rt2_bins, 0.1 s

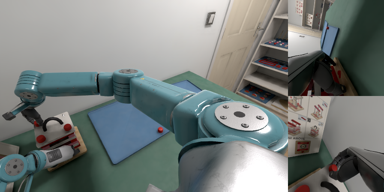R 675 -179 145, -1 0 -100, 100 3 -1, 18, tips 14 31 124, 24 65 125, 6 63 125. L 540 -167 23, 46 -22 -86, 40 92 -2, 46, tips 10 -5 123, 13 -89 125, 6 -43 73. Base. Head -59 37. Camera 118 -74 560, 41 -68 -60, -86 -52 0

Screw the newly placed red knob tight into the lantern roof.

0 128 128 128 128 128 86 247 128 127 128 128 129 128 128 129 128 128 128 128 128 128 128 134 128 128 128 128 128 128 128 128 128 128 128 128 128 128
